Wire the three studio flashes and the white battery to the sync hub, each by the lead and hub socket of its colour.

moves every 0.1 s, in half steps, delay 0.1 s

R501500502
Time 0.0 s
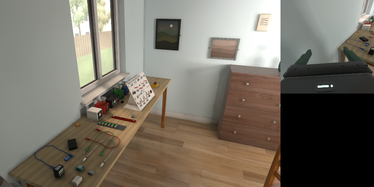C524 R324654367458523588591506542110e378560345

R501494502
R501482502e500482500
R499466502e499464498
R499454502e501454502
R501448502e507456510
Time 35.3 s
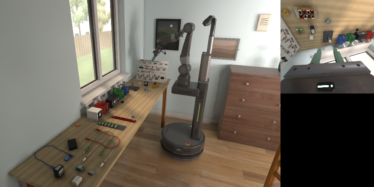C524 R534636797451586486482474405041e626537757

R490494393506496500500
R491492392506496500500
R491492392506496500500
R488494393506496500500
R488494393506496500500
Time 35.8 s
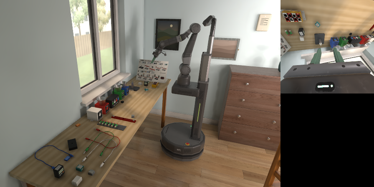C524 R532634768452587490485481403041e640539758

R488494393506498500500
R488494393506498500500
R488494393506496500500
R488494393506496500500
R488494393506496500500
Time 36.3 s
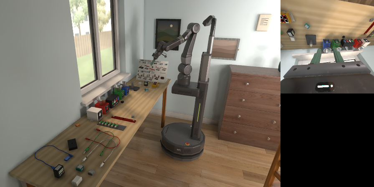C524 R529632739452588495487488402041e636538764

R488494395507496498497
R489494399507498498500
R490496408506498500500
R492496423504498499500
R493496444502498499500
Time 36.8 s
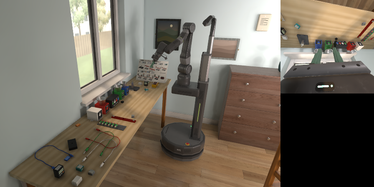C524 R527631711453588500490495401038e623537756

R496496463502498501500
R497498481
R500498492
hold
hold
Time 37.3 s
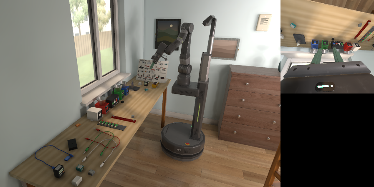C524 R526630702453588502491497400038e619538751

R499500502
hold
R499502502
R497502503
hold
R499500502
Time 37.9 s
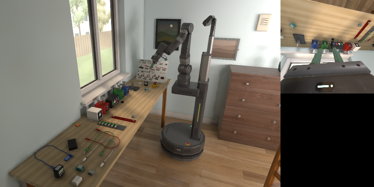C524 R526630702453588501491497400038e618538751

hold
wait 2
R501508502e500508500
R501520502e500520500
R499530502e500532500
R499538502e498540499
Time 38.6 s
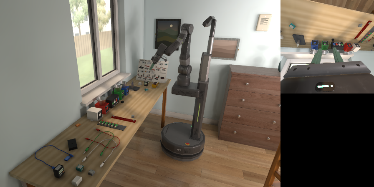C524 R526633702453588501491497400038e618540751

R499548502e497542497
R502552501e495542495
R502546501e499540498
R501540502e500540500
R499536502e500540500
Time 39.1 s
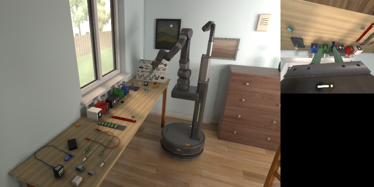C524 R526646702453588501491497400038e618550750

R499538502e500540500
R499538502e500540500
R501540502e500540500
R502538501e500540500
R502538501e500540500
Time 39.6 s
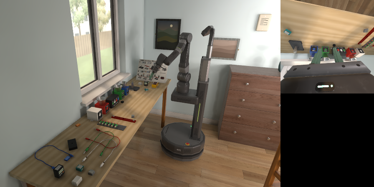C524 R526657702453588501491497400038e618561750

R499536502e502540501
R499540502e500542500
R499542502e500542500
R501540502e500542500
R501538502e502540501
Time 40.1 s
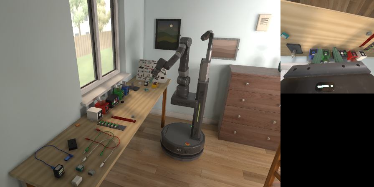C524 R526668702453588501491497400038e618572750

R502538501e500540500
R500534500e502540501
R499524502e503538503
R499512502e503524503
hold
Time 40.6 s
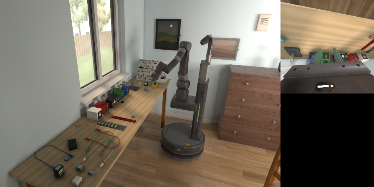C524 R526676702453588501491497400038e618583751

hold
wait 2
R501500502
B500502500
B500506500
B500513500
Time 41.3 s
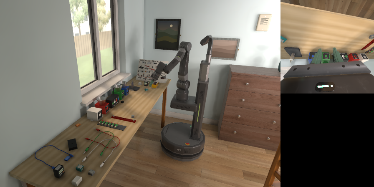C524 R526676702453588501491497400038e618584751

B500520500
B500526500
B500532500
B500538499
B500543499
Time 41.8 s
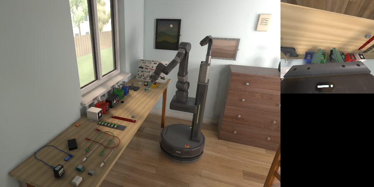C524 R522676691453588501491497400038e614584740

B500548500
B499553500
B499557499
B500561499
B500565500
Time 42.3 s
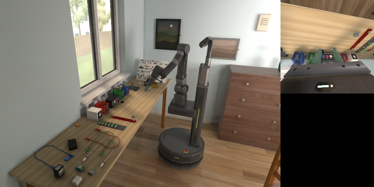C524 R513676666453588501491497400038e606584715

B500568500
B500570499
B500571499
B500573499
B499574500
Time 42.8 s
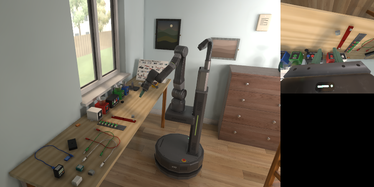C524 R501676631453588502491497400038e594584680

B499574500
B500573499
B500572499
R499500502 B500571499
B500569500
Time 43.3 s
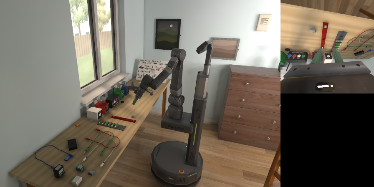C524 R488676594453588502490497401038e581584643

B500566500
B499562500
B499559499
B500555499
B500550499
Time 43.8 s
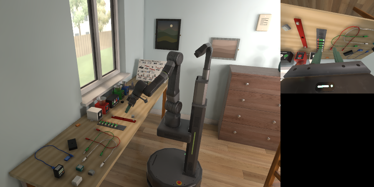C524 R476676561453588502490497401038e569584610

B500545500
B500540500
B500534500
B500528500
B500522500
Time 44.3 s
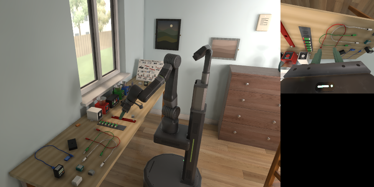C524 R468676539453588502490497401038e561584588

B500516500
B500509500
hold
hold
hold
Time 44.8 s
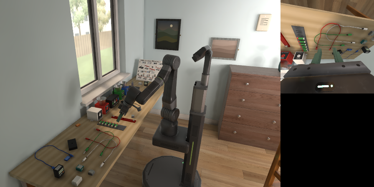C524 R466676532453588502490497401038e559584581

hold
R490504507498502499500
R478510519499506498500
R461518529497512497500
R449524536495516496500
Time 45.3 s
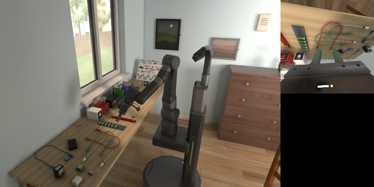C524 R463677534454589502488496401038e557584580

R433530546495518495500
R423536553496520493500
R416540557496522493500
R417544558495524495500
R425552554501522496500
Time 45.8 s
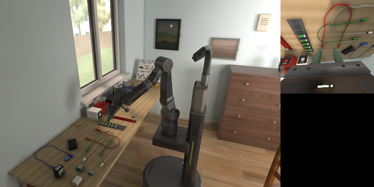C524 R445686546460591506471493405038e542587573

R432560550507518498500
R446558539508514500500
R460550530510510501500
R476534520508506502500
R484520512504504501500
